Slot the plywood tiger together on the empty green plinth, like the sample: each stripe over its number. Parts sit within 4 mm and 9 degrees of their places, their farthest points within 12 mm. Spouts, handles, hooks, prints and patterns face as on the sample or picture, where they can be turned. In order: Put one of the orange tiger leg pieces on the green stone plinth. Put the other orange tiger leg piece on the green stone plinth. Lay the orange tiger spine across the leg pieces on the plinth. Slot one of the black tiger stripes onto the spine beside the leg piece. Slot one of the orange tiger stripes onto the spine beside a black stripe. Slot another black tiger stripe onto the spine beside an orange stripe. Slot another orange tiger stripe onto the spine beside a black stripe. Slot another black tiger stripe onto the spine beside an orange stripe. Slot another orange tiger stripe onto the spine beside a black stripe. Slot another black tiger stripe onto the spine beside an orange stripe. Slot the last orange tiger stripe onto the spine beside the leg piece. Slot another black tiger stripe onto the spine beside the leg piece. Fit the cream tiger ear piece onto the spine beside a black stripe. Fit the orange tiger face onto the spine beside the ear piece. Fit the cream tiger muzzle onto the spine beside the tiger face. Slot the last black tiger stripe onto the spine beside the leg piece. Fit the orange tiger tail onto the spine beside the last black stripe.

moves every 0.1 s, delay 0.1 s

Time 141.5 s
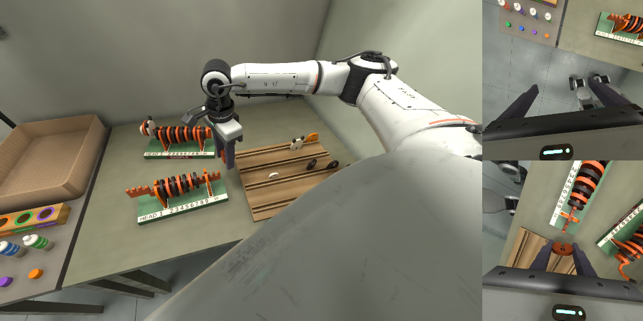C549 R485611343500600501451499587049e559544340 L400564245500600500579500561128e381519176 E462549

R467494486500515500500
R469496487500510500500
R474499489500506501500
R482504492
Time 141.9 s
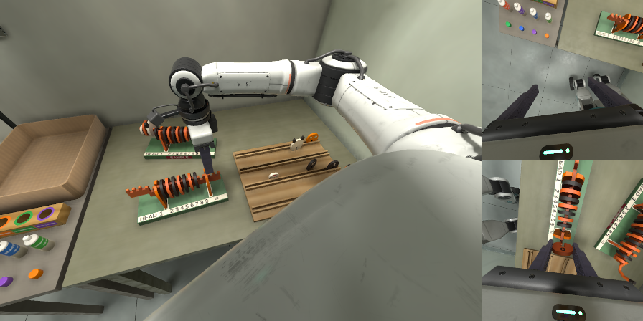C549 R471609337500600501469499595049e545544340 L400564245500600500579500561128e381519176 E462549

R490507496
R496505498500500500500
hold
hold
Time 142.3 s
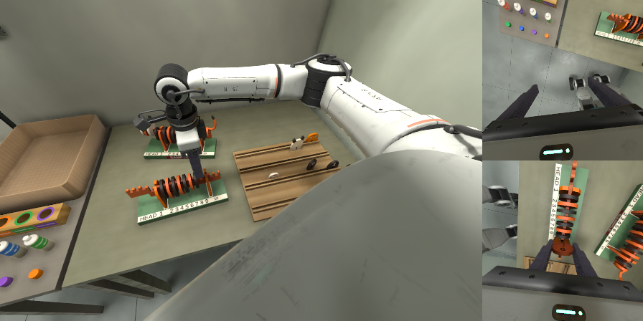C549 R467610335500600501470499595049e542545339 L400564245500600500579500561128e381519175 E462549

hold
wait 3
R500505500
R499511500
R499516500
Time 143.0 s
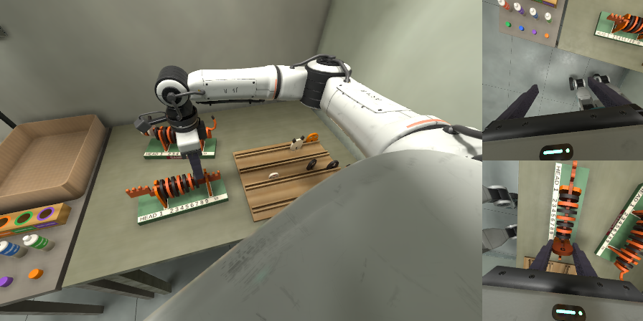C549 R467613335500600501470499595049e542546339 L400564245500600500579500561128e381519175 E462549

R500518500
R500519500
R500520500
R500521500
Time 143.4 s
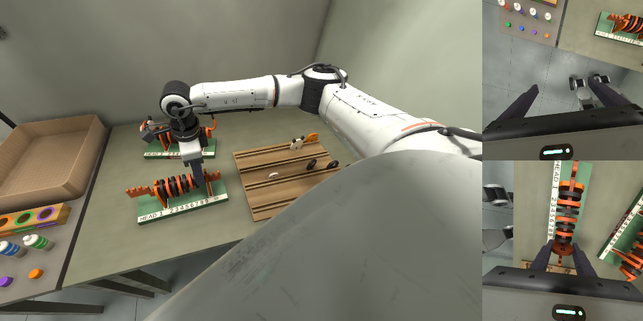C549 R467621335500600501470499596049e542550339 L400564245500600500579500561128e381519176 E462549

R500521500
R500518500
R500513500
R500508500
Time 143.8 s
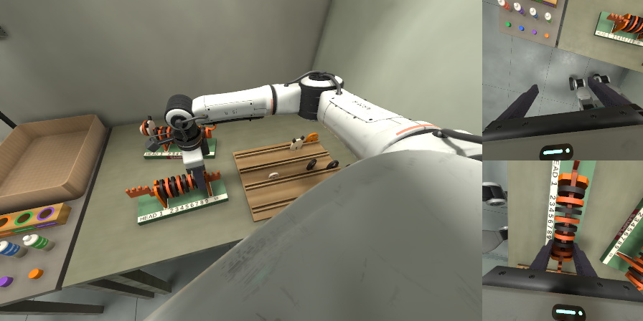C549 R467627335500600501470499595049e542552338 L400564245500600500579500561128e381519176 E462549

hold
R501505500
hold
R501504500500500499510
R501502500
R501500500
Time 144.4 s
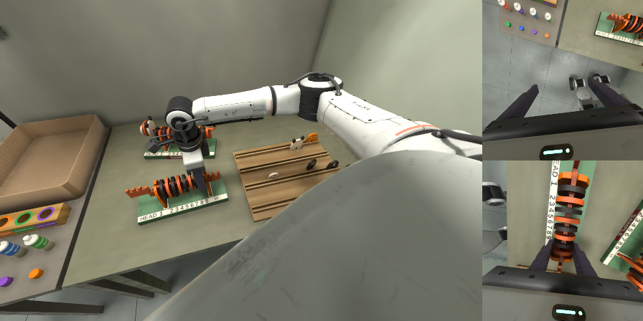C549 R467627335500600501470499595049e541552338 L400564245500600500579500561128e381519176 E462549

hold
hold
hold
hold
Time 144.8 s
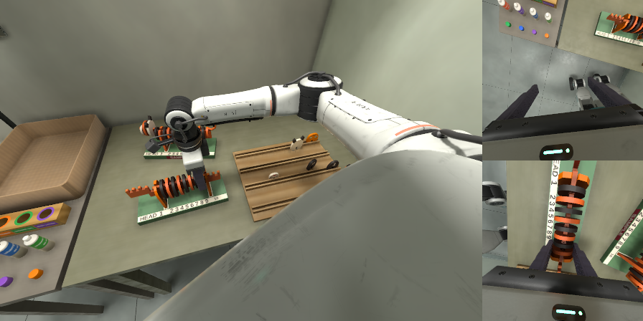C549 R467627335500600501470499595049e542552338 L400564245500600500579500561128e381519175 E462549

hold
hold
R500493500 L504503505500500500460
R500484500e500490502 L509506512500500500460
R500475500e501485503 L516510522501500501460
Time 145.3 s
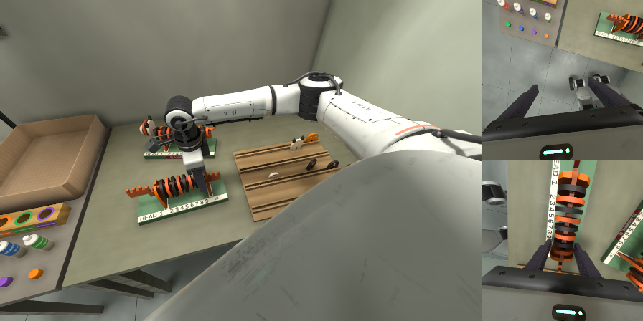C549 R467625335500600501470499595059e542550338 L402565246500600500579500561128e380518178 E462549

R501471501500500500494 L522514530503501502460
R504473501 L527517537505502504460e500492534
R511480502500501500500 L529518541507502505460e502491537
R525488506500504500500 L530518543510502506460
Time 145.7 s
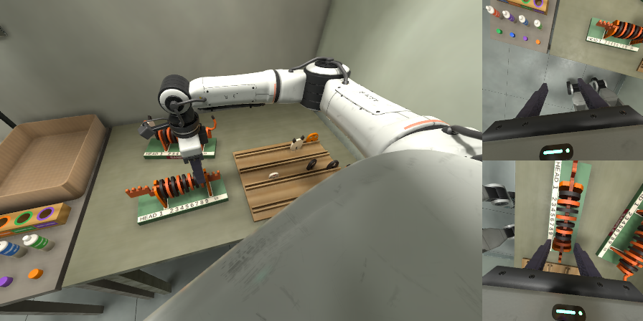C549 R469613335500600501470499595059e545545340 L412572260495600505580501560056e381515194 E462549

R538495508499507500500 L530519543511502507460
R545501509499512500500 L530519543511502507472
R547505510500516500500 L530518544511502507500
R545505510500518500500 L529518544511503507500e517498547
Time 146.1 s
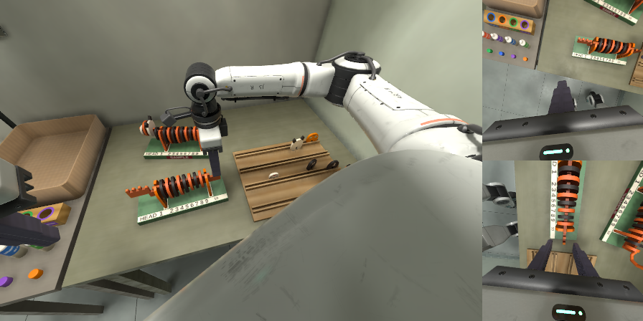C549 R483611338500600501481499598053e558544340 L423579277486597518582501558000e383514208 E462549

R542505509499518499500 L529518544511503507500
R540505508499518499500 L530517544511503507500
R539505508500518500506 L530517544512502507500
R539504508500518500500 L529517544512502507500
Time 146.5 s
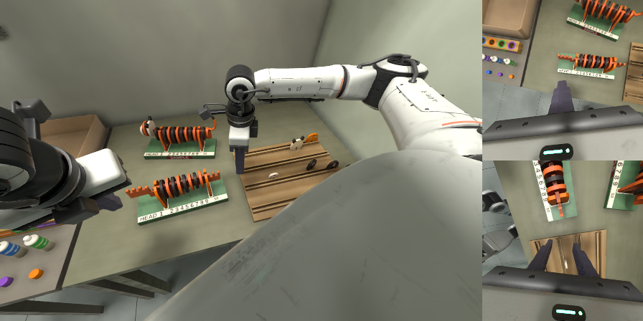C549 R504614343500600501513499599053e581543334 L439588299476590536584501554000e396516235 E462549

R540505508500519499500 L529517543512503507500
R539505508500519499500 L530517544512503506500
R539505508500518500494 L530517544511502506500
R539504508500518500500 L529518543510502506500
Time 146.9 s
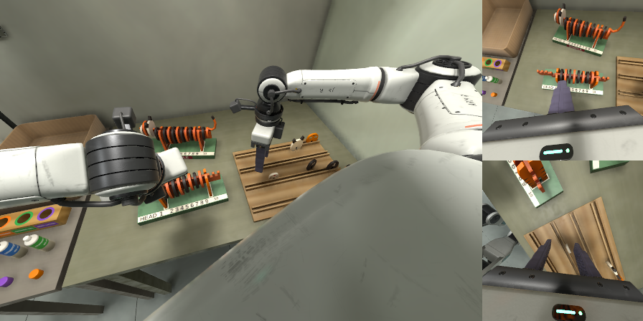C549 R522616346500600501541499591059e596541326 L452596318469580551586501551000e411522252 E462549

R540504509499518500500 L528520541509502505500
R539505509499518500500 L525525535507502504500
R539505509500518500500 L520527529505501502500
R539504508500518499500 L512524517503501501500
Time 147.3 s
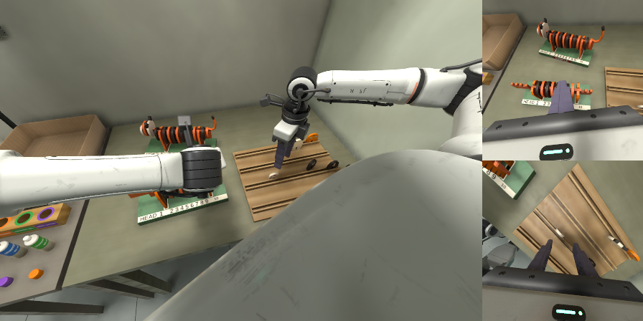C549 R539618350500600500564500577053e607538316 L465606334465572560587501549000e428531262 E462549

R539504508500519499500 L504520507
R539505508500519500500 L500516502
R540505508500518500500 L499511500
R541505508500518500500e513495482 L500506500
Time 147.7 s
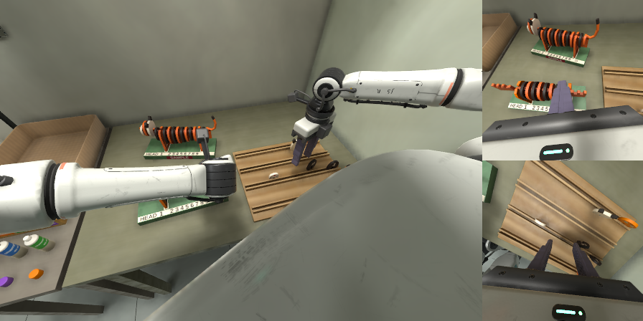C549 R557620354500600500584500555053e615534307 L467614337465570562587501549000e430536263 E462549

R542505509500518500500e512497482
R544506511500516500500
R546507511500513499500
R541508509500509499500
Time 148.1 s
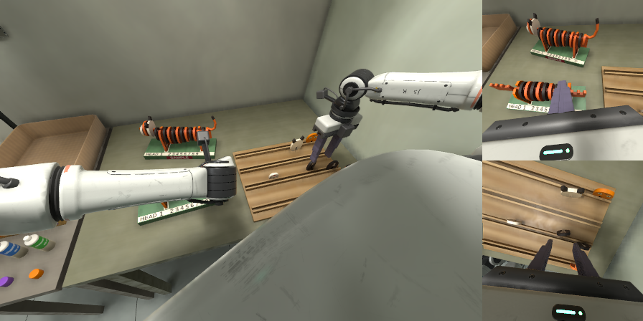C549 R577623358499600500595501531053e619532300 L467614338465570563588500548000e430536263 E462549

R531509507500505500500
R519510505
R510510503
R504506501
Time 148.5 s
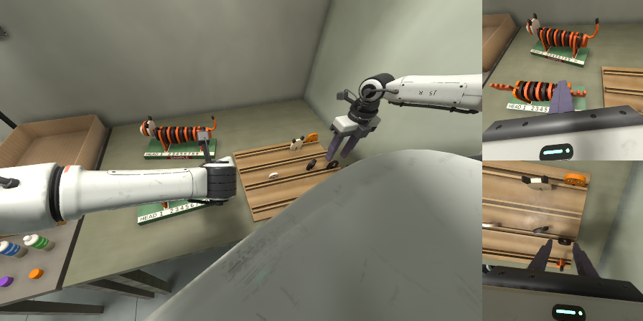C549 R589627361499600500597501525053e619531299 L467614338465570563588500548000e430536263 E462549

hold
hold
hold
hold
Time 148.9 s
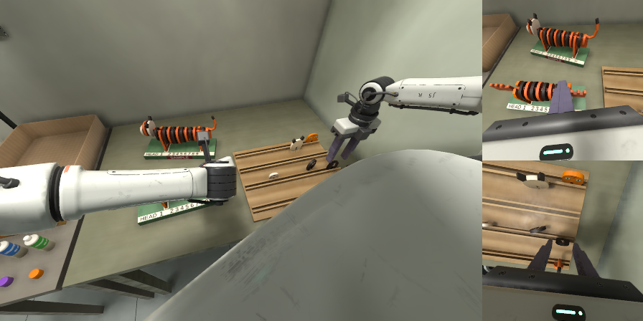C549 R589628361500600500597500525053e619531299 L467614338465570563588500548000e430536263 E462549

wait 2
R500505501
R500511501
R499517501500501500500
R500520501
R500519500
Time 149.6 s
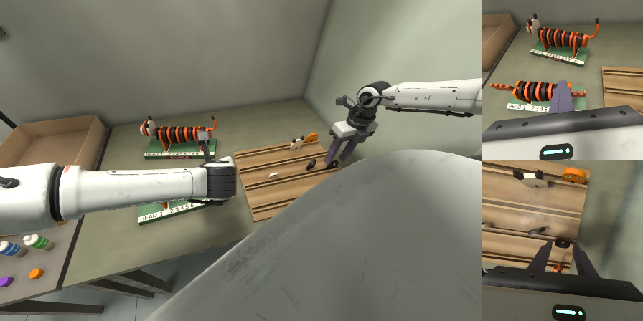C549 R589632361500600500597500525053e619531300 L467614338465570563588500548000e430536263 E462549

R500516500
R500512500
R500509500
hold
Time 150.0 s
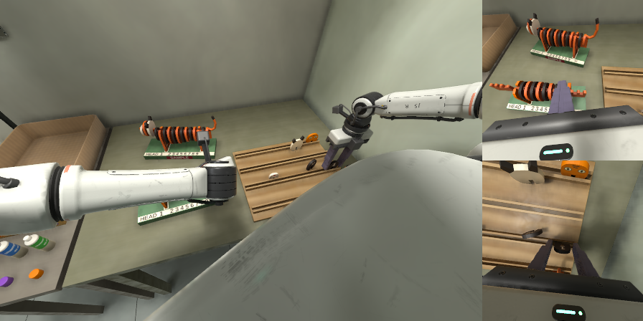C549 R589640361500600500597500524053e617533303 L467614338465570563588500548000e430536263 E462549

R500501501
hold
R500500501500500500460
R500500501500500499460
R500500500500500499460
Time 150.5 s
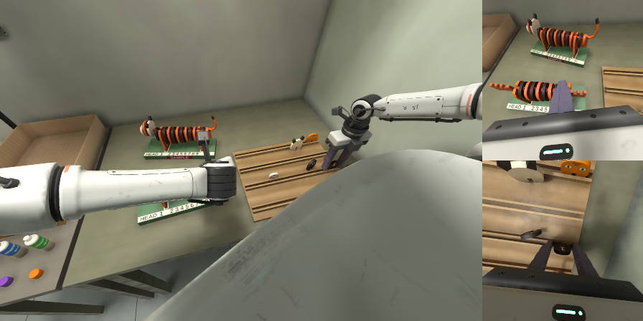C549 R589640361500600500597500524053e617533304 L467614338465570563588500548000e430536263 E462549

R499501500
hold
R500501500500500501490
R500501500500500501490
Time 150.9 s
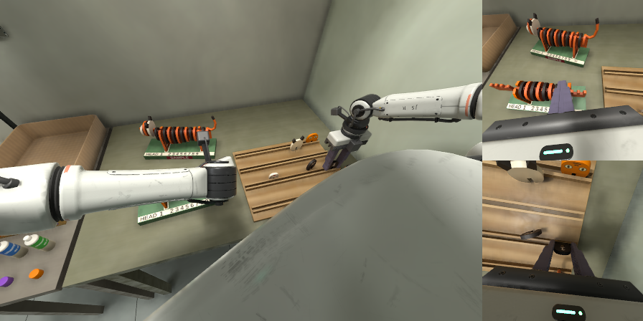C549 R589640361500600500597500524041e617533304 L467614338465570563588500548000e430536263 E462549

R500501500500500500490
hold
hold
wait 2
R500494501
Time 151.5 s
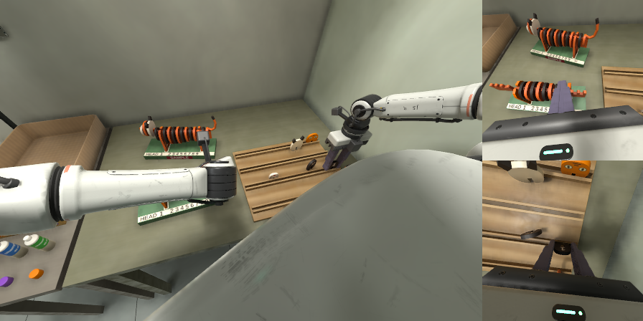C549 R589640361500600500597500524041e617533303 L467614338465570563588500548000e430536263 E462549

R499486501
R496476501
R491470501500499500500e505498491
R478469501499497500500e502503497
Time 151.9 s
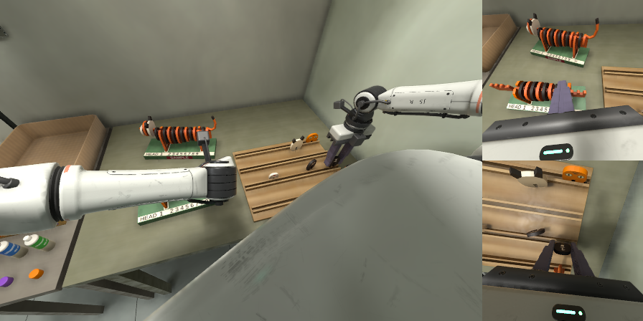C549 R587630361500600501597500525041e619531300 L467614338465570563588500548000e430536263 E462549

R464472502499495500500
R454477503500492499500
R449483503500490500500
R448488503499487500500
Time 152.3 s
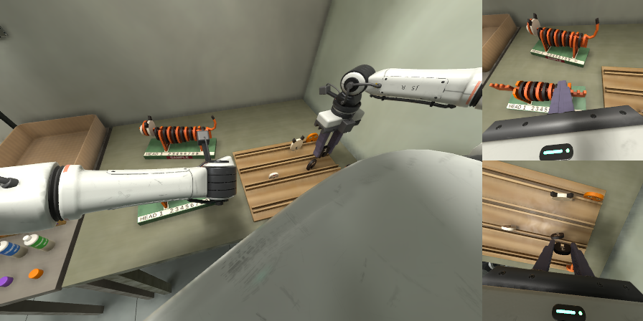C549 R568619362500600501593499536041e615534306 L467614338465570563588500548000e430536263 E462549

R447490503499484500500
R446492503500483500500
R446494503501483501500
R447495503500483501500
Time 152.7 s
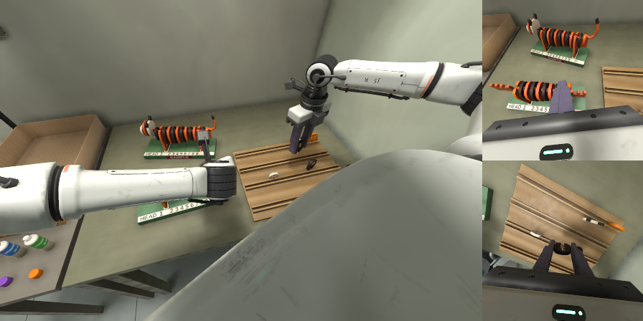C549 R548616363501600500583499556041e608537316 L467614338465570563588500548000e430536263 E462549

R447494502500483501500
R447494502500483500500e462505527
R447494501500483500500
R447494500500483500500
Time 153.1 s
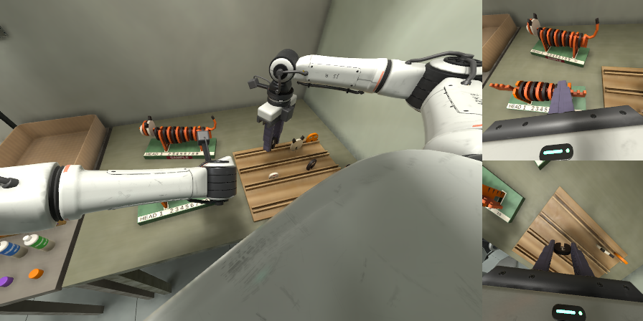C549 R521613364501600500563500578041e588541331 L467614338465570563588500548000e430536263 E462549

R447494499501483501500
R446494498501483501500
R446494496500483500500
R447494495500483500500
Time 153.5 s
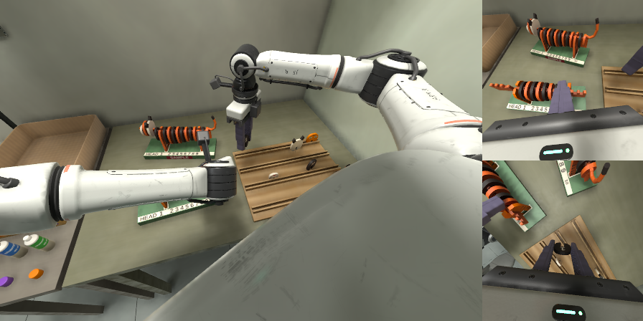C549 R497610362500600500540499592041e568543338 L467614338465570563588500548000e430536263 E462549

R447494493500483501500
R448494490500483501500
R448494488501483501500
R449494484501483500500
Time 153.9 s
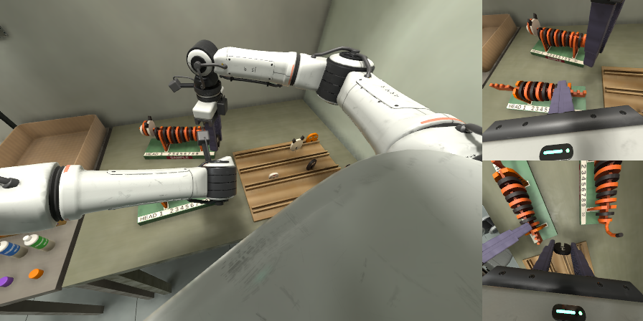C549 R474607358500600500515500599041e547543340 L467614338465570563588500548000e430536263 E462549

R451494480501483500500
R454494476500483501500
R456495471500484501500
R459495466500486501500
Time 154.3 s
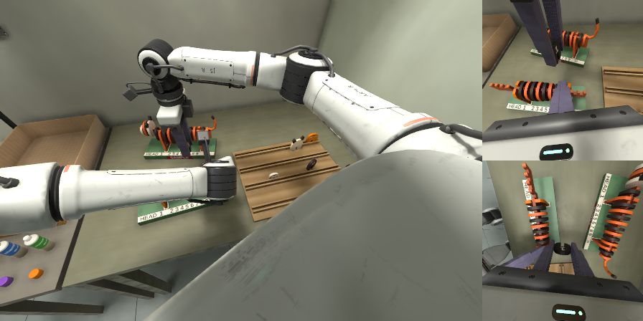C549 R453604347500600501489499599041e527541337 L467614338465570563588501548000e430536263 E462549

R462496463500487500500
R464498462500490500500
R466501464500493501500
R472506471500495501500
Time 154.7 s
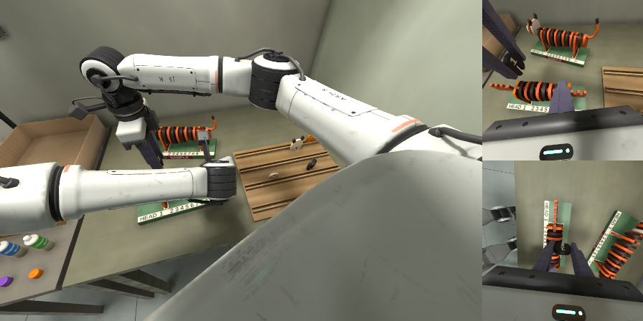C549 R437603330500600501473499596041e512540330 L467614338465570563588500548000e430536263 E462549

R479510479
R488512487
R495512494
R498508499
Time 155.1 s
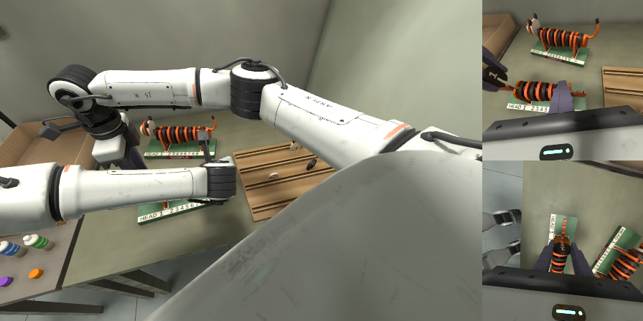C549 R431607324499600501471499596041e506542326 L467614338465570563588500548000e431536263 E462549

hold
hold
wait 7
R500501502
hold
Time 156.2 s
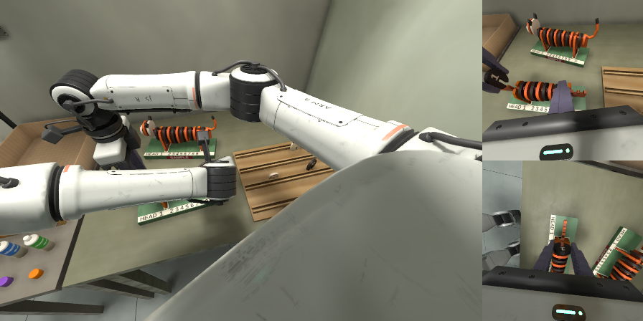C549 R430608324499600501471499596041e506543326 L467614338465570563588500548000e430536263 E462549

hold
R500500500
R500501500
R499506500500499499500
R499512501
R499517501
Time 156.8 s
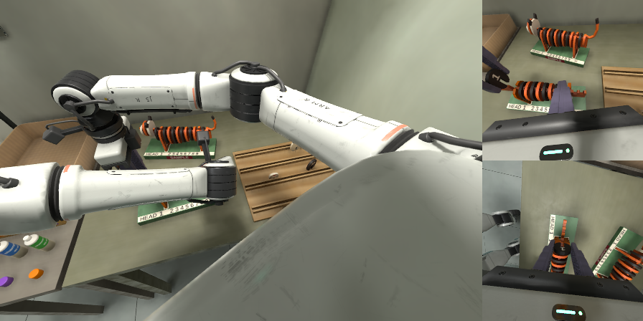C549 R430610324500600501471499596041e505544325 L467614338465570563588500548000e430536263 E462549

R500520501
R500521500
R500521500
R500522501
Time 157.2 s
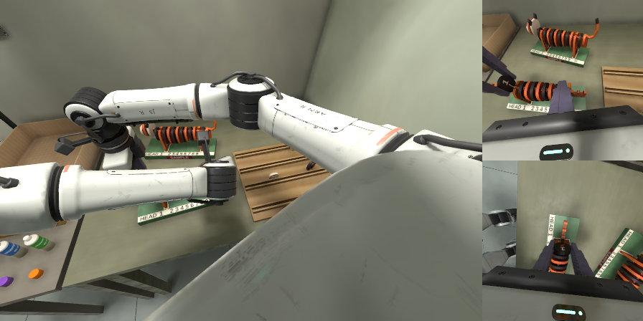C549 R430617324500600501470499596041e505547325 L467614338465570563588500548000e430536263 E462549

R500522501
R500521501
R500516501
R500509501
